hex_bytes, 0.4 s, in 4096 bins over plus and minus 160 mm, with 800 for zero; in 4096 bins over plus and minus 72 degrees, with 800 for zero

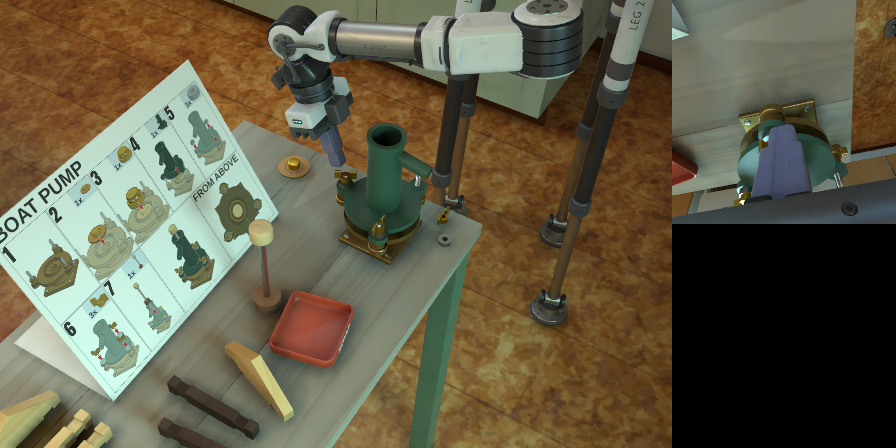R 4 918 987, 28 94 -18, 54 0 84, 0. Camera 1787, 0 74 68, 100 0 0

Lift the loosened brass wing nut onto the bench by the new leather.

6DD7727538068EB802B0D
